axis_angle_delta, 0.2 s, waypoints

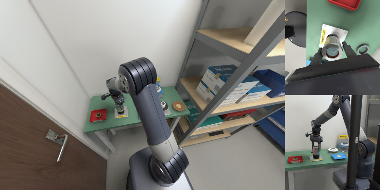R 505 181 91, 0 0 -100, 89 46 0, 65. Base. Camera 18 132 692, 66 -19 -72, -28 -96 0

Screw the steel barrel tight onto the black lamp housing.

position: 0.0 0.0 -0.1; rotation: -0.01 -0.01 1.00 27.2
base: 0.0 0.0 0.0
